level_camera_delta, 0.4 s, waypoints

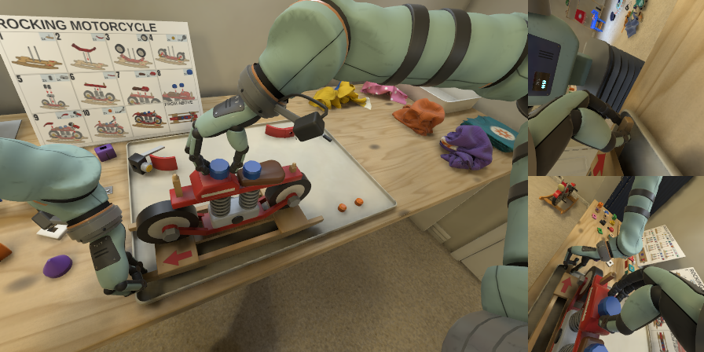R -36 242 236, 1 100 -2, -100 1 -1, 28, tips 11 18 105, 20 59 105, 5 59 105. L -154 420 127, 31 94 14, -40 0 92, 1, tips 15 -29 104, 17 -48 106, 5 -38 53. Base. Head -25 31. Camera 453, 10 73 68, 99 -13 0

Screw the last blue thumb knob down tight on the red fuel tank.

R500496501500435499511t501495500i500505500m500505500 L499501500500500500499t500485494i499516493m500500500 B500500500
